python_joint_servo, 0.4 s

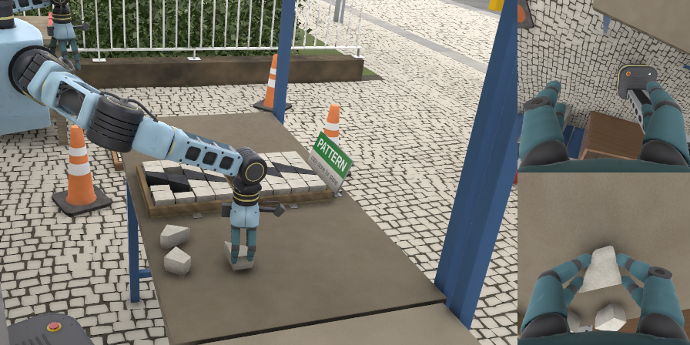R joints 51 89 -74 78 -86 67 -67, 370 -597 889, 0 0 -100, -58 -82 0, 30, tips 19 -23 130, 19 23 130, -19 34 131, -19 -38 131. L joints 107 95 -93 121 -84 103 -63, 353 403 1091, 0 0 -100, 0 -100 0, 112, tips 19 66 131, 19 -66 131, -19 -66 131, -19 66 131. Torso joints 753. Base. Camera -347 -1484 1646, 58 69 -44, 78 -62 7
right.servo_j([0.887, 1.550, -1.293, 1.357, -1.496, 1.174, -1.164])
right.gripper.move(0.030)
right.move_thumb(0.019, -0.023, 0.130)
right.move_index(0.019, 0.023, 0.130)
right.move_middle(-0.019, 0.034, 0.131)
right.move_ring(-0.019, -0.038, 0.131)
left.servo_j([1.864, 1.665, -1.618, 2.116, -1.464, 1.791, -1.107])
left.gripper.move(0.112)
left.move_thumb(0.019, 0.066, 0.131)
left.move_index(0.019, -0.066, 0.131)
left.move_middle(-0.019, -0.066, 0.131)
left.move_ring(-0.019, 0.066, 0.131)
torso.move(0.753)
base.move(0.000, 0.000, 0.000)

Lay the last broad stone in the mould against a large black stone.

right.servo_j([0.938, 1.620, -1.207, 1.672, -1.570, 1.304, -0.897])
right.gripper.move(0.015)
right.move_thumb(0.019, -0.012, 0.126)
right.move_index(0.019, 0.005, 0.124)
right.move_middle(-0.019, 0.010, 0.125)
right.move_ring(-0.019, -0.014, 0.126)
left.servo_j([1.863, 1.665, -1.618, 2.115, -1.465, 1.790, -1.108])
